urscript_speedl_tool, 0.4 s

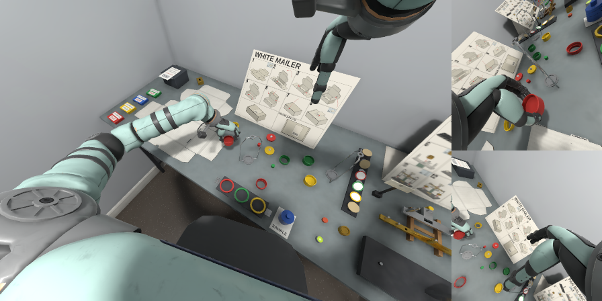R 157 168 253, 0 100 -1, 31 1 95, 81, tips 13 -10 103, 18 89 104, 3 90 105. L -4 509 379, 1 100 -4, -98 0 -18, 36, tips 13 -14 104, 17 -63 105, 4 -63 105. Base. Head 17 52. Camera 595, -3 84 54, 100 3 0

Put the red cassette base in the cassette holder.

speedl(in_tool([0.000, 0.000, 0.000, 0.00, 0.00, 0.00]), a=5) # right
rq_move(0) # right
set_thumb([0.000, 0.000, 0.000]) # right
set_index([0.000, 0.000, 0.000]) # right
set_middle([0.000, 0.000, 0.000]) # right
speedl(in_tool([0.203, 0.077, 0.012, -0.02, 0.09, 0.31]), a=5) # left
rq_move(187) # left
set_thumb([0.000, 0.000, 0.000]) # left
set_index([0.000, 0.000, 0.000]) # left
set_middle([0.000, 0.000, 0.000]) # left
set_base([0.000, 0.000, 0.000])
set_head([0.00, 0.00])
